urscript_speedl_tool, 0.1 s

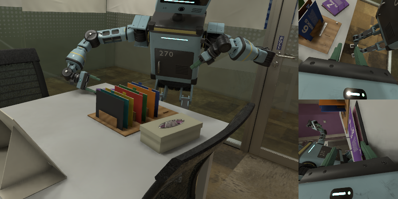R -302 515 1608, 94 23 -24, -26 96 -13, 74. L 281 314 1469, -59 71 38, 54 1 84, 39. Base. Camera 576, 2 34 94, 100 -7 0

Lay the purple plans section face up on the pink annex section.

speedl(in_tool([0.052, -0.134, 0.018, -0.16, -0.06, -0.22]), a=5) # right
rq_move(94) # right
speedl(in_tool([0.000, 0.000, 0.000, 0.00, 0.00, 0.00]), a=5) # left
rq_move(165) # left
set_base([0.000, 0.000, 0.00])
